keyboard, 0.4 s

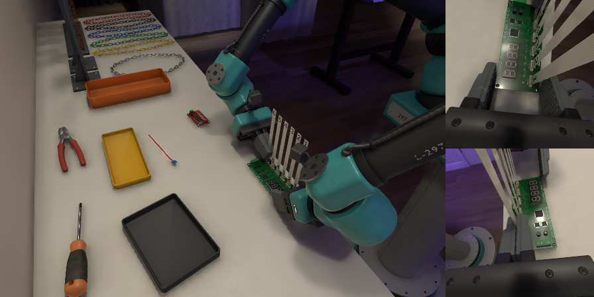R 111 476 536, 40 41 -82, -90 0 -44, 0. L 151 493 420, -34 62 71, 90 0 43, 59. Camera 517, 1 66 75, 100 -1 0

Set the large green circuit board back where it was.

R> f1 L> x18
